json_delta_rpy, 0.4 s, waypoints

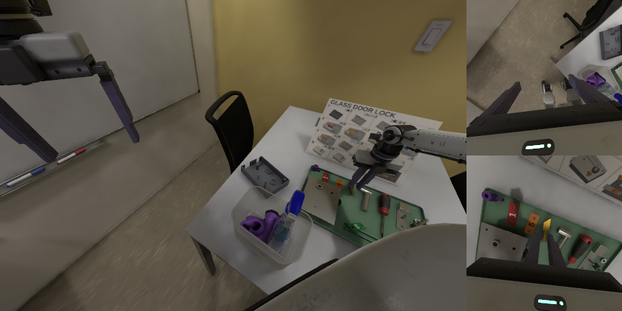R 312 -663 51, 0 0 -100, -69 -72 0, 19. L 465 121 407, 0 0 -100, 0 -100 0, 128. Base. Head -23 43. Camera 146 -32 593, 67 -29 -68, -39 -92 0

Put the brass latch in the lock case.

{"right": {"position": {"x": -2.6, "y": -1.1, "z": -22.0}}, "left": {"position": {"x": 0.0, "y": -0.2, "z": 0.0}}, "base": {"forward": -0.4, "left": 0.0, "turn_left": 0.0}}
